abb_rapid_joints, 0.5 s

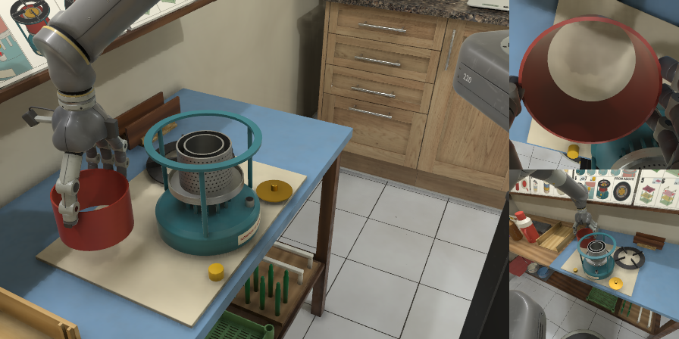R joints 14 74 -20 57 10 58 63, 725 -286 154, 5 -2 -100, -40 -92 -1, 136, tips 0 -84 176, 30 69 178, 0 75 178, -30 68 178. Torso joints 964. Base. Camera 607 543 716, -19 -81 -56, -97 23 0
MoveAbsJ [13.7,73.9,-20.0,57.1,10.1,58.1,62.6], vmax, fine, tool0;
g_MoveTo 136.1;
Set_thumb [0.0,-84.4,175.8];
Set_index [30.3,69.0,178.2];
Set_middle [0.0,75.1,178.4];
Set_ring [-30.3,68.3,178.3];
Set_torso [964.4];
Set_base [0.0,0.0,0.0];

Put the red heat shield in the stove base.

MoveAbsJ [10.8,59.7,-22.2,67.9,7.2,62.6,60.6], vmax, fine, tool0;
g_MoveTo 121.3;
Set_thumb [0.0,-71.3,178.8];
Set_index [30.3,58.9,179.2];
Set_middle [0.0,68.7,179.4];
Set_ring [-30.3,59.3,179.3];
